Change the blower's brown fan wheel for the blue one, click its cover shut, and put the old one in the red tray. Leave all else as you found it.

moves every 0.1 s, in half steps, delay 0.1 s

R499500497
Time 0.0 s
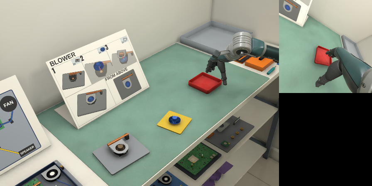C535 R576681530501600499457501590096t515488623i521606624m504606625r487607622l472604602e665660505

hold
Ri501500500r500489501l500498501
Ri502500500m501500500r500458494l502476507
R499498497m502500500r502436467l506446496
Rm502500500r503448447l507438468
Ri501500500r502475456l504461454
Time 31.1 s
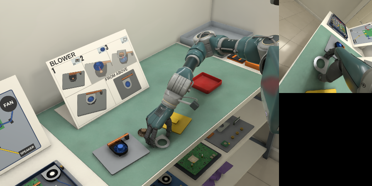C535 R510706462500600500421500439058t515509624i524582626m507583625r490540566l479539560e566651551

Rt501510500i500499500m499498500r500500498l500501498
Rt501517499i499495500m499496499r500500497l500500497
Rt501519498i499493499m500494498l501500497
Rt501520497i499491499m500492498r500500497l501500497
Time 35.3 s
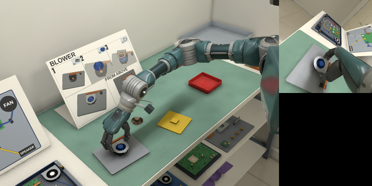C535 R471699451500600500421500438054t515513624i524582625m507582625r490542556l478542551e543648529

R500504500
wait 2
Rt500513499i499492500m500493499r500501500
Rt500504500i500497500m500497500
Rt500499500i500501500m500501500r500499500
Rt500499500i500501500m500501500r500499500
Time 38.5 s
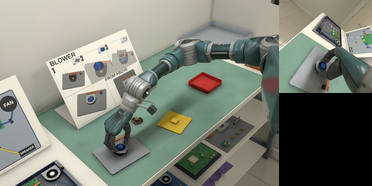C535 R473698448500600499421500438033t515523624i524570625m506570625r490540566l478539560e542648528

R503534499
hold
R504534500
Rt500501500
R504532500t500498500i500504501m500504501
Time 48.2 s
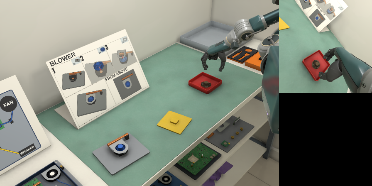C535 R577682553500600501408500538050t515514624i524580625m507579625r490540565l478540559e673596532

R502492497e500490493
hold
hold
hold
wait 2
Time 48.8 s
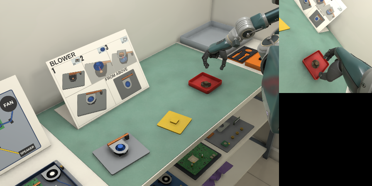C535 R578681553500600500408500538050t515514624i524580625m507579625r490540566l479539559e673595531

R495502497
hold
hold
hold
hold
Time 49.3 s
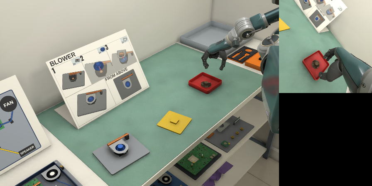C535 R578681552500600500408500538050t515514624i524580625m507579625r490540566l479539559e673595532

hold
hold
hold
hold
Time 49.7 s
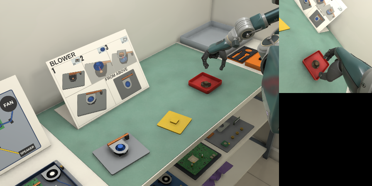C535 R578681552500600500408500538050t515514624i524580625m507579625r490540566l479539559e673595532

hold
hold
hold
hold
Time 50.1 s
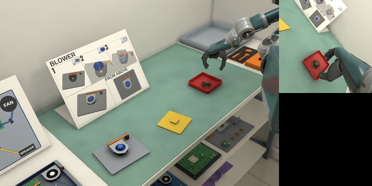C535 R578681552500600500408500538050t515514624i524580625m507579625r490540566l479539559e673595532

done
